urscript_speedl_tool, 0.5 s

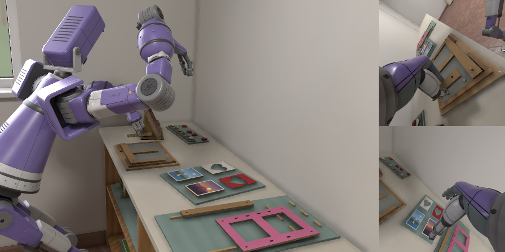R -51 214 1384, 0 100 0, 81 0 58, 96, tips 15 -12 123, 21 106 124, 4 106 125, -13 107 122. L -231 583 1791, 34 93 13, -36 1 93, 11, tips 15 -27 125, 15 -63 126, 7 -44 73, -10 -40 65. Base. Camera 661, 1 29 96, 100 -4 0

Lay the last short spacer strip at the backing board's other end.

speedl(in_tool([0.000, 0.000, 0.000, 0.00, 0.00, 0.00]), a=5) # right
rq_move(0) # right
set_thumb([0.000, 0.000, 0.000]) # right
set_index([0.000, 0.000, 0.000]) # right
set_middle([0.000, 0.000, 0.000]) # right
set_ring([0.000, 0.000, 0.000]) # right
speedl(in_tool([0.026, 0.001, 0.059, 0.00, 0.00, 0.00]), a=5) # left
rq_move(233) # left
set_thumb([0.000, 0.000, 0.000]) # left
set_index([0.000, 0.000, 0.000]) # left
set_middle([0.000, 0.000, 0.000]) # left
set_ring([0.000, 0.000, 0.000]) # left
set_base([0.000, 0.000, 0.000])
